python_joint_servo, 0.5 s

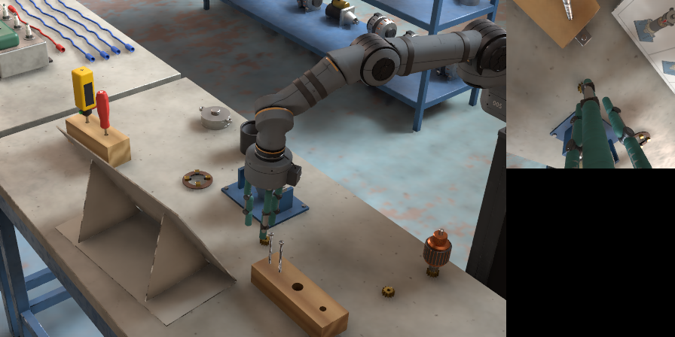R joints 20 -5 79 42 -22 67 -122, 704 -209 851, 3 -6 -100, 100 -1 3, 46. Torso joints 835. Base. Camera 1571 839 1953, -51 -64 -57, -79 61 2
arm.servo_j([0.354, -0.080, 1.378, 0.725, -0.378, 1.168, -2.124])
arm.gripper.move(0.046)
torso.move(0.835)
base.move(0.000, 0.000, 0.000)

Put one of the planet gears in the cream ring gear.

arm.servo_j([0.349, -0.071, 1.440, 0.670, -0.374, 1.158, -2.122])
